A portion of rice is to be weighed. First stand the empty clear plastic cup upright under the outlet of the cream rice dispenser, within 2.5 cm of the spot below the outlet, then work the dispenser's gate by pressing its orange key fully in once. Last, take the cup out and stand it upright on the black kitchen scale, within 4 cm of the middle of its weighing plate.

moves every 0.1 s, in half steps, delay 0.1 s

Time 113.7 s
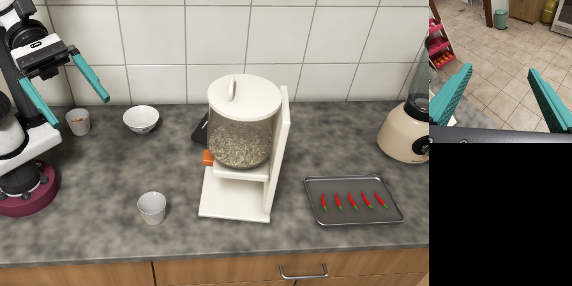C543 R452594366564541435426511434080

hold
R500502500
R505512498504500502500
R512530495508502502500
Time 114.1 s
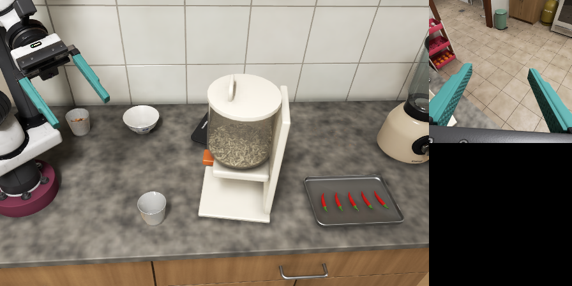C543 R452594366564541435426511433080

R519552490514504503500
R524574486523508504500
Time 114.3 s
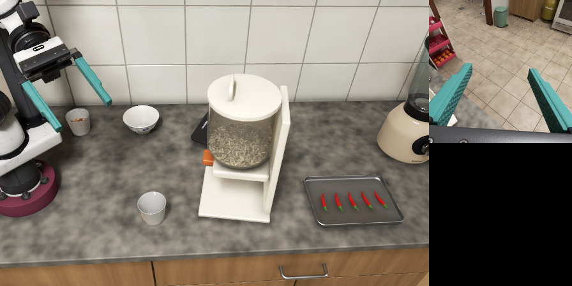C543 R453597366564543436426512434080

R526598482532512504500
R521620478541516504500
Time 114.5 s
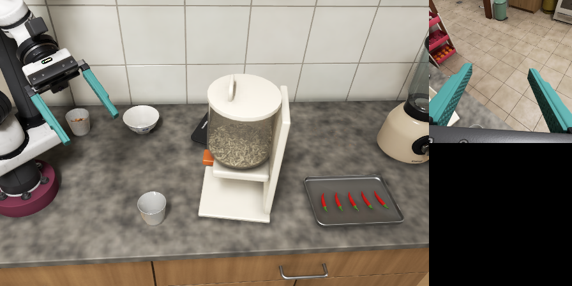C543 R455604364561548438424516437080

R514642475548520504500
R502658471557526500500
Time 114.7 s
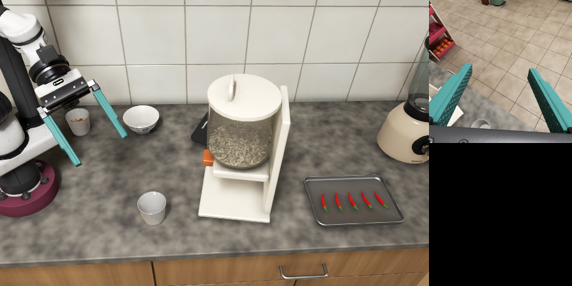C543 R458616362557558442420523444080

R491660470559528496500
R483644468555522491500
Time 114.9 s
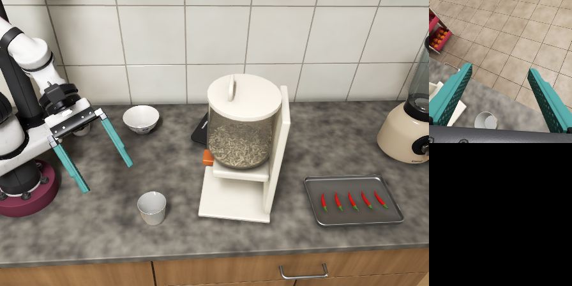C543 R458632359552568449416532457080

R480618473548510488500
R481592485538494485500
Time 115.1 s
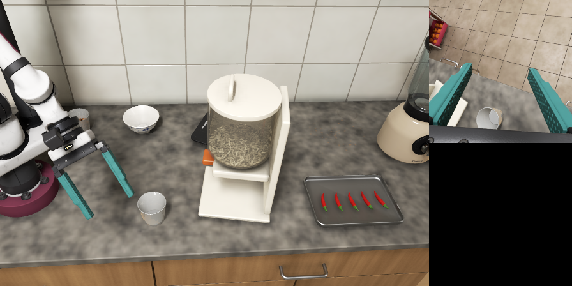C543 R457647356550576459414542471080

R491568500521464487500
R510558519497422489500
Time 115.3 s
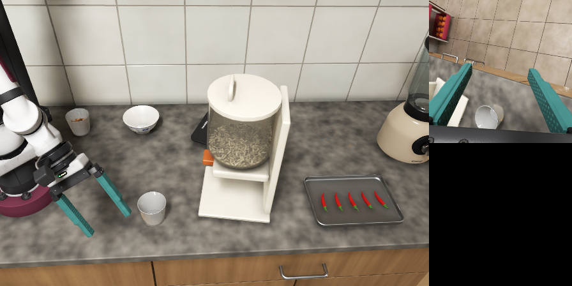C543 R455657354555578471417550477080

R525562534476392489500
R526566544467384482500
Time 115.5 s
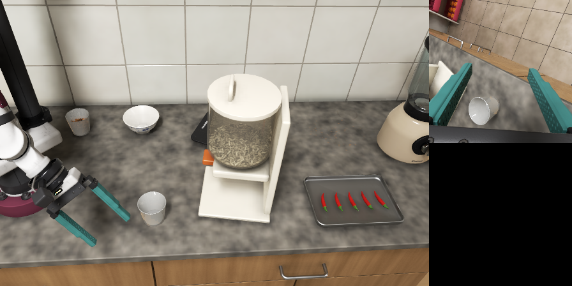C543 R456663355564576487427554458080

R517564548464390471500
R506554551465400460500
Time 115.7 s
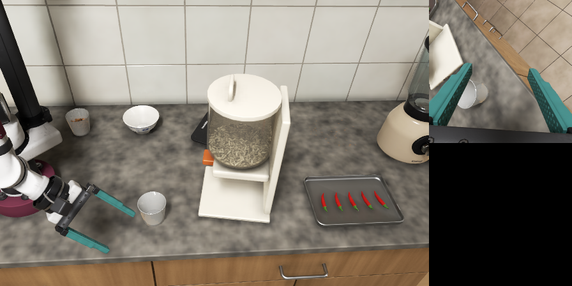C543 R459670360569572506454551427080

R496544553469412453500
R490534552471426450500
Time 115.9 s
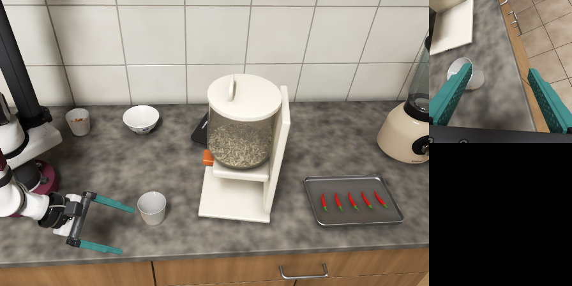C543 R460676365573564524491544411080

R483526548474438447500
R481518542480452450500
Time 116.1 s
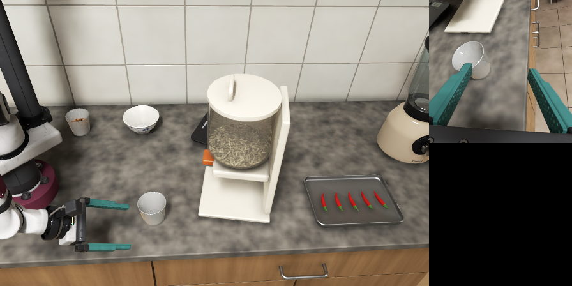C543 R459680370575554538523533408080

R481512535484462455500
R485506528487472461500
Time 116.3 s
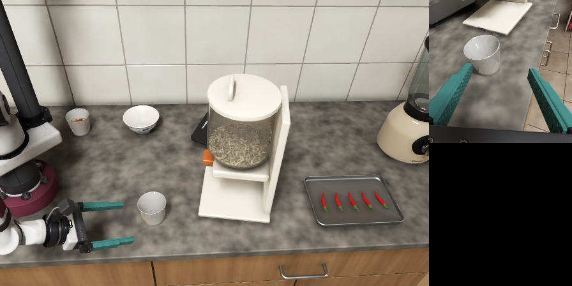C543 R457682375576543548545520413080

R486504522490480469500
R490502515493488480500
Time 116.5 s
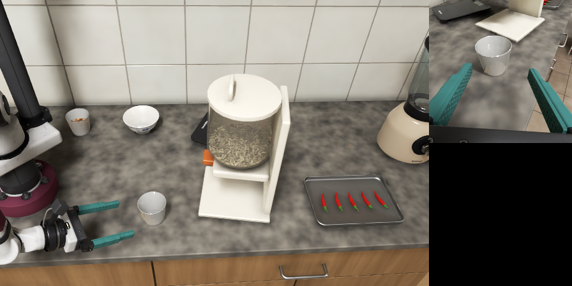C543 R455682378576534555556508417080

hold
hold
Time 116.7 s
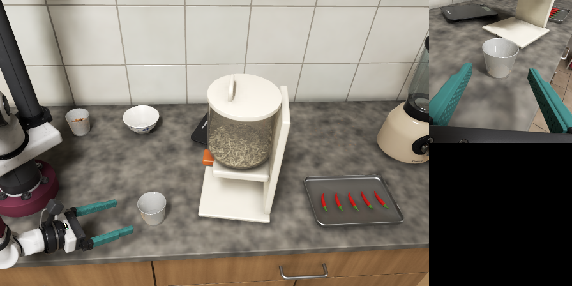C543 R454683379576530557560501420080

R502500501500500500500
R511508509
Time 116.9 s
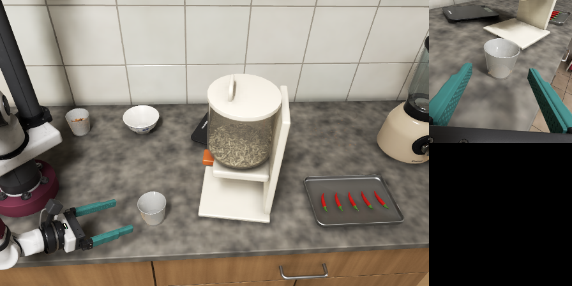C543 R454683380576529558560500420080

R526516519
R543524530
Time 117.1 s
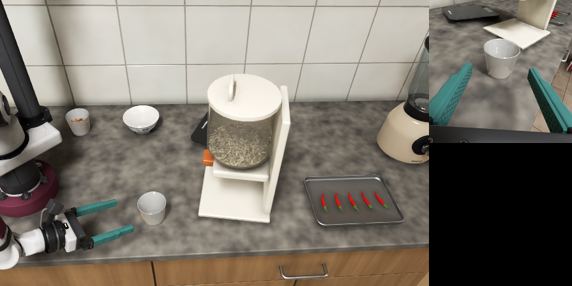C543 R455683380576529558560500420080

R554530539
R555530542
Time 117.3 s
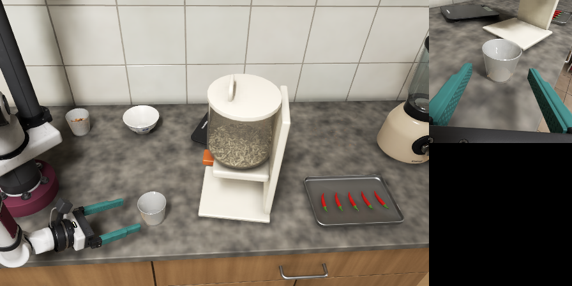C543 R459686383576529558561500420080

R550526537
R539518528
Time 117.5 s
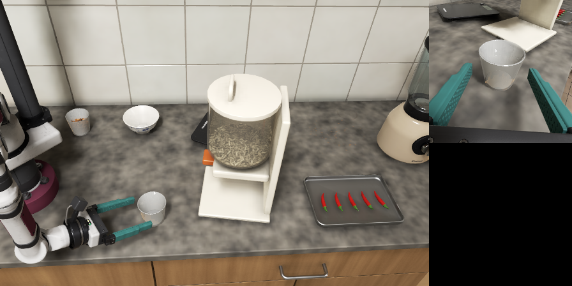C543 R465689388576529558561500421080

R530510521500502500482
R516504513
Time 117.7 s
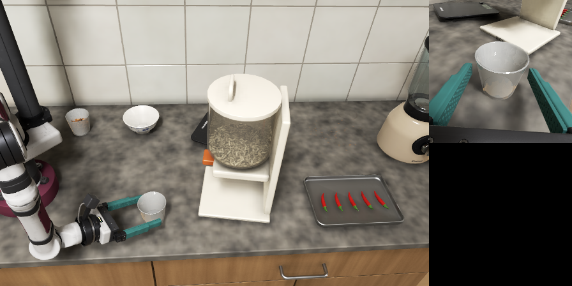C543 R469691391576529558561500421080

R508502507
hold
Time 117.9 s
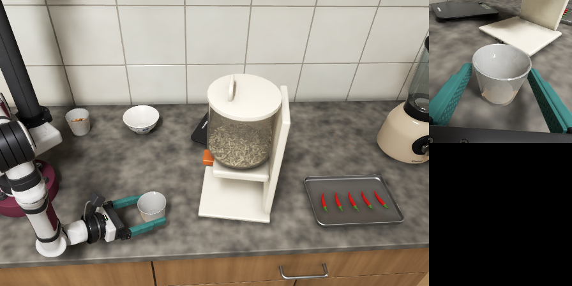C543 R471691392576529558560500420076

hold
R501500498500500500497
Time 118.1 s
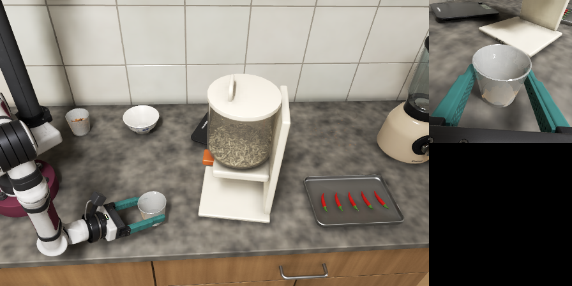C543 R471691393576529558560500420064

hold
hold
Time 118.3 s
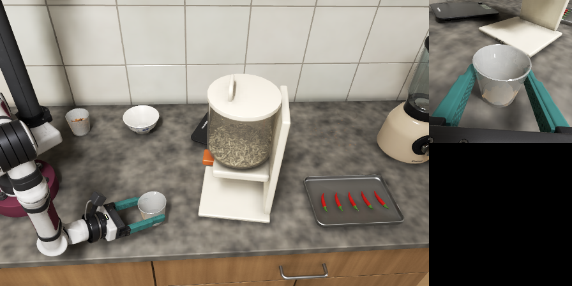C543 R471691393576529558560500420064

hold
R504482502
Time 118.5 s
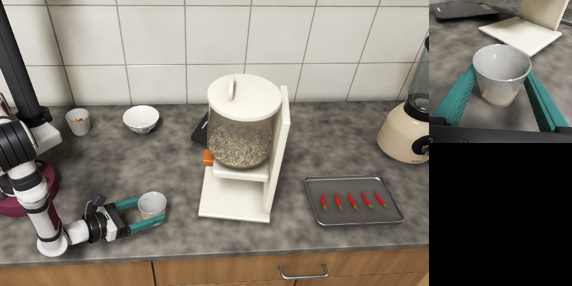C543 R471691392576529558560500420063

R509466505
R531462515500502500500
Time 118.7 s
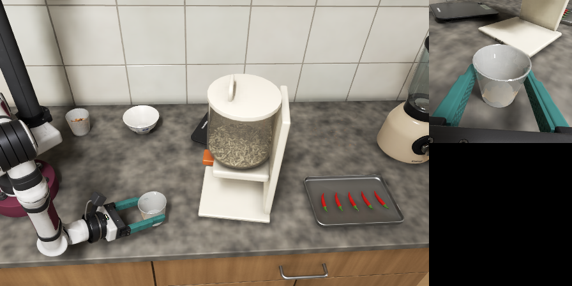C543 R472690393576529558560500420063

R555470524500504500500
R582478534500510500500
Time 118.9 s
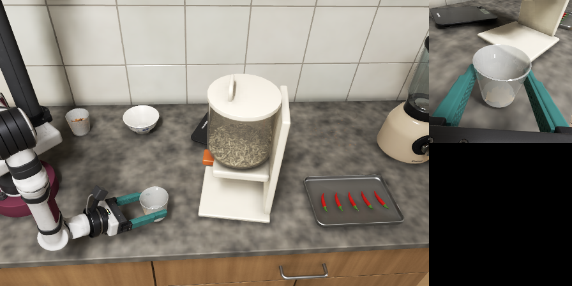C543 R474686394577529557560500420063

R597486540501516498500
R597494540501522498500
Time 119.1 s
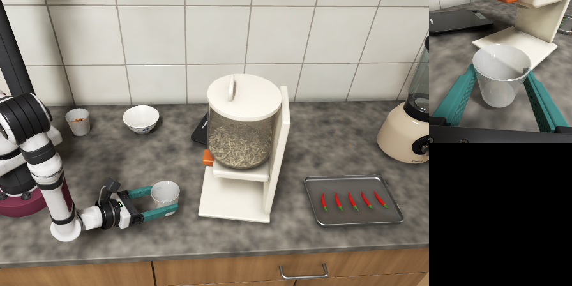C543 R482684397578530555558500418063

R586496534501524498500
R565498527500520500500
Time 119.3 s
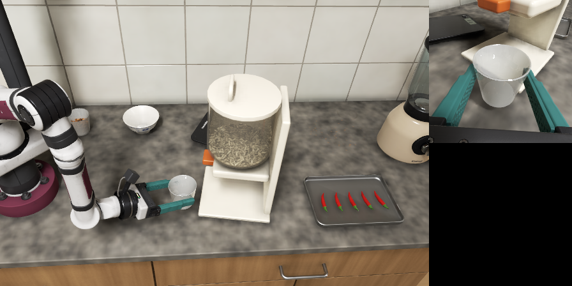C543 R492683401582530550552500415063

R543500517498516499500
R521500507
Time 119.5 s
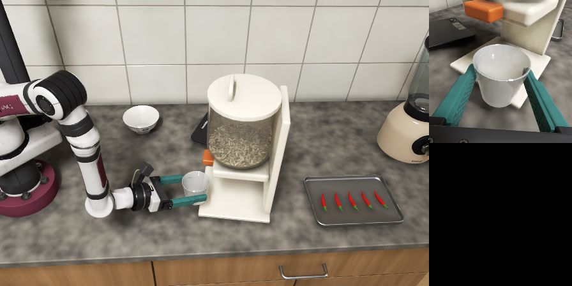C543 R500683404585530544546501411063

R508500502
hold
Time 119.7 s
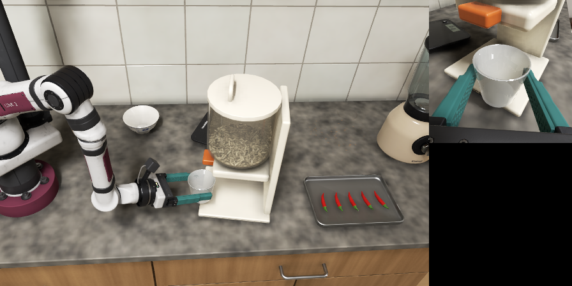C543 R502683405586530541543500410063

hold
R512500507500504500500
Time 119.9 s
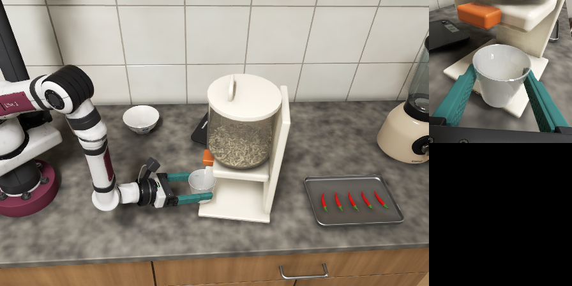C543 R503683405587529540542500409063

R531500515500508500500
R554502525500514500500
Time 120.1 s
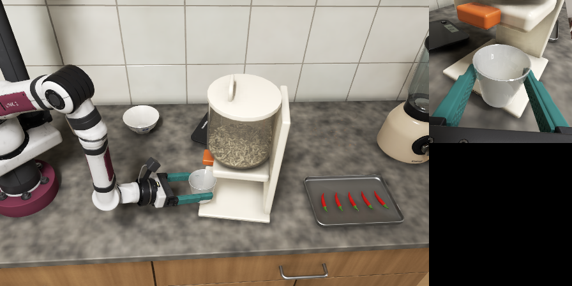C543 R503683406587529540541500409063

R572504531500518500500
R578508532500518500500
